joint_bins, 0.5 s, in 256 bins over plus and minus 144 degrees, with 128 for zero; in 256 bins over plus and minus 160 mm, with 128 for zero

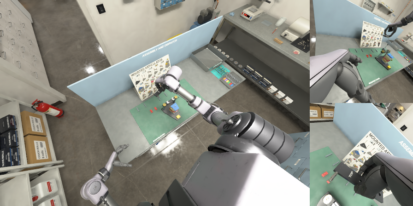R joints 1 30 113 28 -85 10, 447 -393 277, -19 0 -98, 98 2 -19, 26, tips 15 26 124, 22 67 126, 5 67 125, -12 43 55, -28 40 51. L joints -14 6 120 60 -90 8, 298 93 244, -50 -67 -55, -86 47 21, 96, tips 15 12 123, 26 -105 124, 5 -106 125, -16 -106 122, -40 -102 103. Torso joints 752. Base. Head -48 66. Camera 200 -44 962, 27 -30 -91, -74 -67 0

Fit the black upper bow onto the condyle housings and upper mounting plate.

119 117 131 98 125 164 29 128 128 128 128 128 128 128 128 128 128 128 128 128 128 128 128 128 128 128 128 128 255 128 128 128 128 128 128 128 128 128 128 128 128 128 128 128 128 128 128 128 128 128
